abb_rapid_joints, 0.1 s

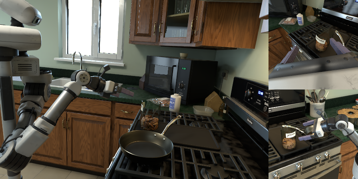R joints 116 61 -51 138 -99 71 -4, 573 -284 204, 93 -4 -37, 7 -96 26, 110. Torso joints 610. Camera 121 -1009 417, 56 80 -21, 82 -56 7
MoveAbsJ [115.7,61.0,-50.6,138.0,-99.5,70.6,-3.6], vmax, fine, tool0;
g_MoveTo 110.0;
Set_torso [610.0];

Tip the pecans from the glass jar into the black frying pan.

MoveAbsJ [115.9,53.6,-52.0,138.2,-106.2,68.6,0.7], vmax, fine, tool0;
